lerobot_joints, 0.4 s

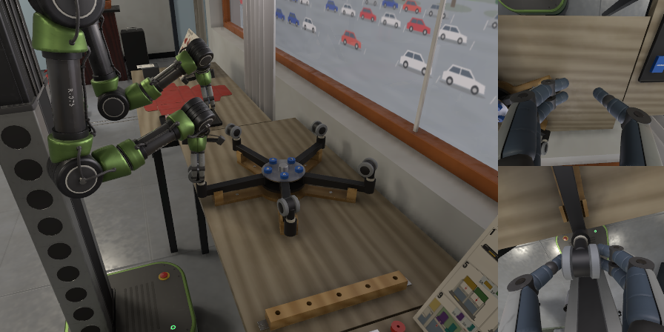R joints -21 -17 121 37 -85 125, 320 -51 132, -9 2 -100, -15 -99 -1, 42, tips 0 -29 144, 12 30 146, -12 29 146. L joints 0 -3 123 -44 -103 -111, 448 300 222, 11 4 -99, 10 99 6, 36, tips 0 27 145, 12 -26 146, -12 -27 147. Torso joints 658. Base. Camera 172 -1077 740, 26 82 -50, 95 -32 -3
{"right_j1.pos": -21.0, "right_j2.pos": -17.5, "right_j3.pos": 121.0, "right_j4.pos": 36.8, "right_j5.pos": -85.4, "right_j6.pos": 124.6, "right_grip.pos": 33, "right_thumb_x.pos": 0.0, "right_thumb_y.pos": -29.2, "right_thumb_z.pos": 144.3, "right_index_x.pos": 11.5, "right_index_y.pos": 29.5, "right_index_z.pos": 146.4, "right_middle_x.pos": -11.5, "right_middle_y.pos": 29.4, "right_middle_z.pos": 146.3, "left_j1.pos": -0.1, "left_j2.pos": -2.9, "left_j3.pos": 122.7, "left_j4.pos": -43.7, "left_j5.pos": -103.3, "left_j6.pos": -110.7, "left_grip.pos": 29, "left_thumb_x.pos": 0.0, "left_thumb_y.pos": 27.0, "left_thumb_z.pos": 145.5, "left_index_x.pos": 11.5, "left_index_y.pos": -26.1, "left_index_z.pos": 146.3, "left_middle_x.pos": -11.5, "left_middle_y.pos": -26.5, "left_middle_z.pos": 147.0, "t1.pos": 657.8, "forward.pos": 0.0, "left.pos": 0.0, "turn_left.pos": 0.0}

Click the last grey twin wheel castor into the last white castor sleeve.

{"right_j1.pos": -20.8, "right_j2.pos": -17.5, "right_j3.pos": 118.3, "right_j4.pos": 37.0, "right_j5.pos": -83.2, "right_j6.pos": 122.8, "right_grip.pos": 21, "right_thumb_x.pos": 0.0, "right_thumb_y.pos": 6.8, "right_thumb_z.pos": 128.2, "right_index_x.pos": 11.5, "right_index_y.pos": -0.6, "right_index_z.pos": 136.0, "right_middle_x.pos": -11.5, "right_middle_y.pos": -0.8, "right_middle_z.pos": 136.0, "left_j1.pos": -0.1, "left_j2.pos": -2.7, "left_j3.pos": 122.4, "left_j4.pos": -43.7, "left_j5.pos": -103.3, "left_j6.pos": -110.8, "left_grip.pos": 29, "left_thumb_x.pos": 0.0, "left_thumb_y.pos": 26.7, "left_thumb_z.pos": 145.4, "left_index_x.pos": 11.5, "left_index_y.pos": -26.2, "left_index_z.pos": 146.2, "left_middle_x.pos": -11.5, "left_middle_y.pos": -27.1, "left_middle_z.pos": 146.9, "t1.pos": 657.3, "forward.pos": -0.1, "left.pos": 0.0, "turn_left.pos": 0.0}
